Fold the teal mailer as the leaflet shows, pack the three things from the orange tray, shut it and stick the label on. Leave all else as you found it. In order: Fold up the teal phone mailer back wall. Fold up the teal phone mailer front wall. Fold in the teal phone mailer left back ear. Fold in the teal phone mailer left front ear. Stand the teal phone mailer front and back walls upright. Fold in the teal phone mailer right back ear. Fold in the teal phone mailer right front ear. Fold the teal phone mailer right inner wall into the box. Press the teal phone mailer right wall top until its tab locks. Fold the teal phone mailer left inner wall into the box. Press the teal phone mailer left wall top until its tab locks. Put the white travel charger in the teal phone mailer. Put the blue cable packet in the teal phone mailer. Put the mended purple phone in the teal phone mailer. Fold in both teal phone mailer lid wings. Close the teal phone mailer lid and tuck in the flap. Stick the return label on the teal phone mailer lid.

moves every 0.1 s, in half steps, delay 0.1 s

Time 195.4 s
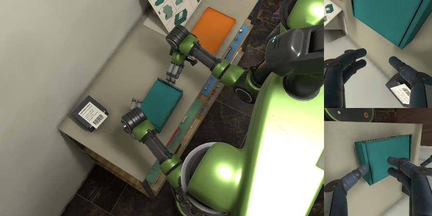C568 R488850421479581446455443431035t500473645i512525646m488525646e556791383 L444849381490567573476570433040t500529645i512471646m488471646e507793283

R432490534492490498500t500504499i500497500m500498500 L459492458506412485500t500499500i500501500m500501500
R434490531491492500500t500501500i500500501m500501500 L461490459503410486500t500492498i500507499m500506499
R450492521494494499500i500499500m500500501 L460490461503410486500t500503502i500500502m500500502
Ri500501500 L460490461504410488500t500496500i500503500m500503500
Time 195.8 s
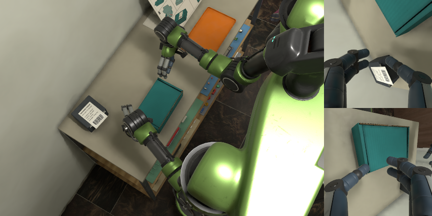C568 R478849426483579441458440432032t500475645i512524647m488525646e545787392 L436848374463567564515572433028t500522644i512477646m488477645e507793282

L460490461503410490500t500501502i500501501m500500501
Rm500499500 L463490462502414492500t500495499i500505499m500504499
L472492472500436496500t500487496i500511497m500511497
Lt500501500i500500501m500501500
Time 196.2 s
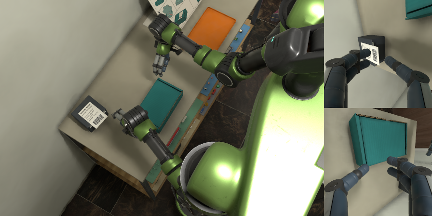C568 R475848427483578440459439432033t500475645i512525647m488525647e544786393 L430846368441569542548571449023t500520645i512480646m488479646e506793285

Li500497501m500498501
Lm500495502
hold
Lt500502501
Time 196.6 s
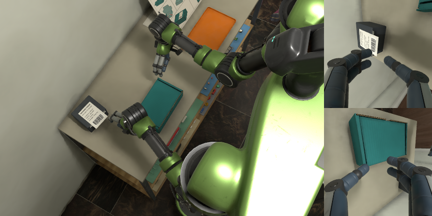C568 R475848427483578440459439432033t500475645i512525647m488525647e544786393 L428846367437570535554571454025t500522645i512479647m488479646e505793286

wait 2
L493516496517510511500
L484534492534520525500
L476548485548530537500
L474552484554534542500
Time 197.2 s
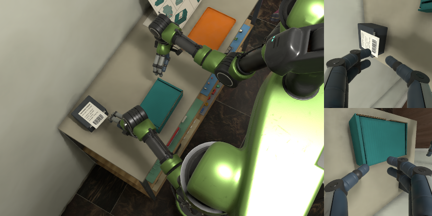C568 R475848427483578440459439432033t500475645i512525647m488525647e544786393 L426849367435562545546578459027t500523646i512479647m488479646e509793280

L473552483555534545500
L474552484556534543500
L476544485549528540500
L478534486541522533500
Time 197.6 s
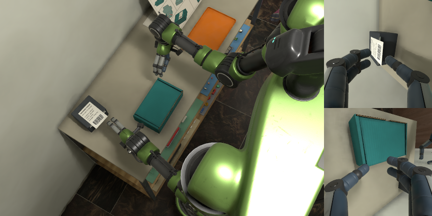C568 R476848427483578440459439432033t500475645i512525647m488525647e544786393 L422857366436530571521595478027t500523646i512479647m488479646e514793275

L480528487532516529500
L481526490528514524500
L469530504521510520500
L453534520515508515500
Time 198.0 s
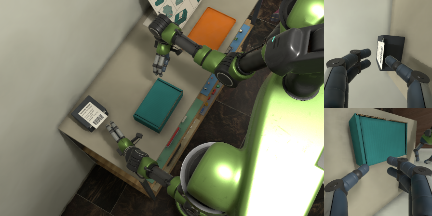C568 R475848427483578440459439432033t500475645i512525647m488525647e544786393 L419861365441507581505600495027t500523646i512479647m488479646e509793279

L444528534
L444518541t500496500i500503500m500503500
L453508538t500496499i500502500m500502500
L463502532t500497500i500502500
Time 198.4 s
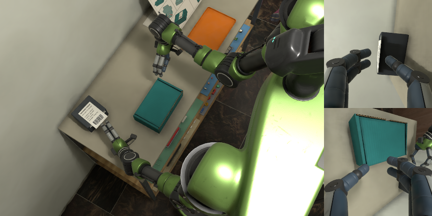C568 R475848427483578440459439432033t500475645i512525647m488525647e544786393 L411865370443500582500600500024t500521646i512480647m488480646e496792288

L475498521t500496500i500505500m500505500
L487498511t500498499i500502499m500502499
Lt500498500i500502500m500502500
Lt500498500i500501500m500501500
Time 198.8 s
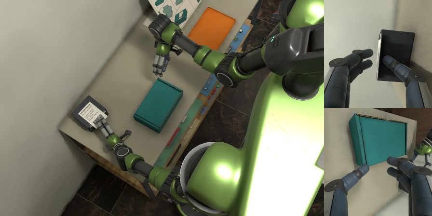C568 R475848427483578440459439432033t500475645i512525647m488525647e544786393 L407865374443500582500600500017t500517645i512483646m488483646e492790291

Lt500494498i500504499m500504499
Lt500499500i500501500m500500501
Lt500496499i500503499m500503499
Lt500502501i500499501m500499501
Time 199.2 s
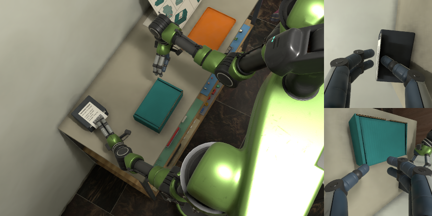C568 R475848427483578440459439432033t500475645i512525647m488525647e544786393 L407865374443500582500600500010t500513644i512486646m488486646e492790291

Lt500498499i500502499m500503499
Lt500501501i500500501m500500501
Lt500498499i500502499m500502499
Lt500494498i500504499m500504499
Lt500501500i500499500m500500501
Lt500499500i500501500m500502500
Lt500502502i500500501m500500501
Lt500501500i500500501m500501499
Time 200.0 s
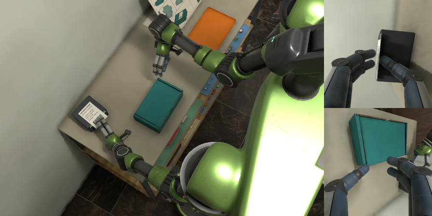C568 R475848427483578440459439432033t500475645i512525647m488525647e544786393 L407865374443500582500600500007t500512645i512487646m488488646e492790291

Lt500496499i500503499m500504499
Lt500497501i500504500m500504500
Lt500498501
Lt500498502i500503501m500503501
Lt500496500i500504500m500504500
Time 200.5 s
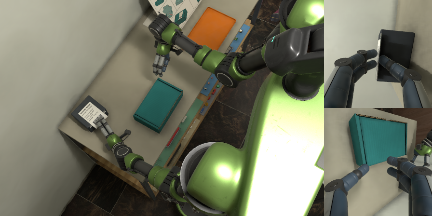C568 R475848427483578440459439432033t500475645i512525647m488525647e544786393 L407865374443500582500600500001t500509645i512491646m488492646e492790291

Lt500496500i500504500m500504500
Lt500498499i500501499m500501499
Lt500495497i500503498m500504498
Lt500491495i500506497m500507496
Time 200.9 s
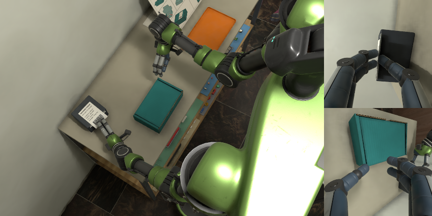C568 R475848427483578440459439432033t500475645i512525647m488525647e544786393 L407865374443500582500600500000t500508646i512492646m488493647e492790291

Lt500490495i500507497m500508497
hold
Lm500508497
hold
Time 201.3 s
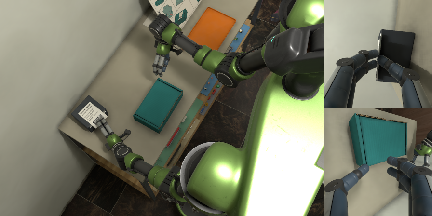C568 R475848427483578440459439432033t500475645i512525647m488525647e544786393 L407865374443500582500600500000t500507645i512493646m488493646e492790291

hold
L504480497
L504462497
L512448499
L521442502i500507497
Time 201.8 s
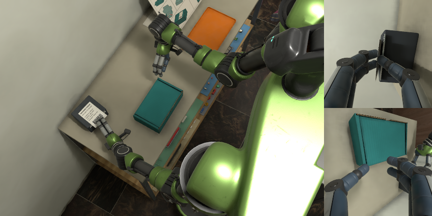C568 R475848427483578440459439432033t500475645i512525647m488525647e544786393 L407862374444500583500600500000t500506645i512493646m488494646e495791289

L541442508
L558446515502498501500
L587462524502496501500
L610478531502494501500
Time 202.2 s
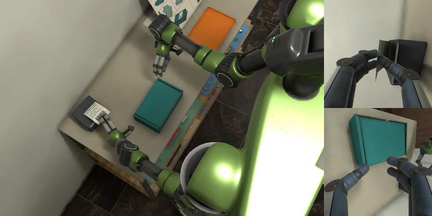C568 R475848427483578440459439432033t500475645i512525647m488525647e544786393 L415854376443500582500600500000t500506645i512493646m488494646e505793283

L624490534502492501500
L628494536502492501500
L628496536502492501500
L628496536502492501500
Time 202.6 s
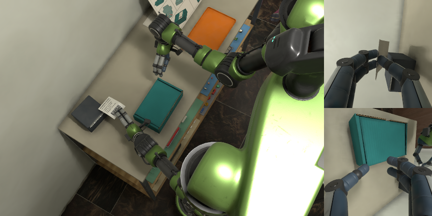C568 R476848427483578440459439432033t500475645i512525647m488525647e544786393 L434853382439501579500600499000t500506645i512493646m488494646e512793276

L630498537502492501500
L631498538502492501500
L634496537502490501500
L637496536502490501500
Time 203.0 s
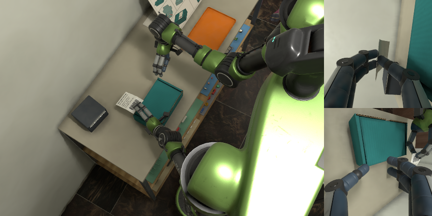C568 R475848427483578440459439432033t500475645i512525647m488525647e544786393 L454853388436501577500600499000t500506645i512493646m488494646e512793273

L632496536502490501500
L621498532502492501500
L605500528502494501500
L589504525502494501500
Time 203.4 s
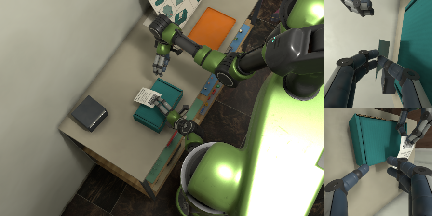C568 R475848427483578440459439432033t500475645i512525647m488525647e543786393 L473853393432500573500600500000t500506645i512493646m488494646e511793277

L568508518501496498500
L542512511499498497500
R490504476 L520516504497500496500
R468514440 L508518502497500494500
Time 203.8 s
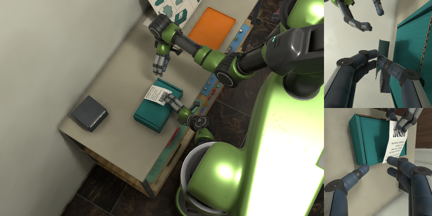C568 R475848427483578440459439432033t500475645i512525647m488525647e543786393 L482855396431501572501600500000t500506645i512493646m488494646e511793281

R449524405 L504520497493500487500
R437530383 L503522495485500476500
R441534389 L503518495479500466500
R452538411 L503516495476500460500
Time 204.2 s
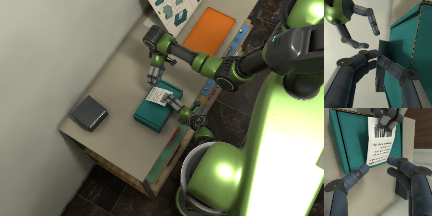C568 R467853412484578440459439432033t500475645i512525647m488525647e542787388 L482858396431512571511599494000t500506645i512493646m488494646e511793281

R468540440 L504508497479500464500
R481538463 L505504498
R491534479 L504500500
R497528489
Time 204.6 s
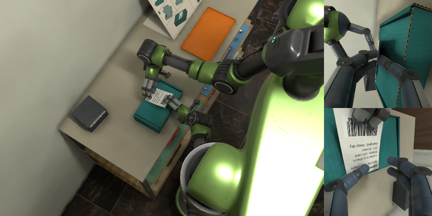C568 R462859404484578440459439432033t500475645i512525647m488525647e539786387 L482860395434529569526595485000t500506645i512493646m488494646e511793280

R498520495
R501512498
Rt500497501
Rt500495502
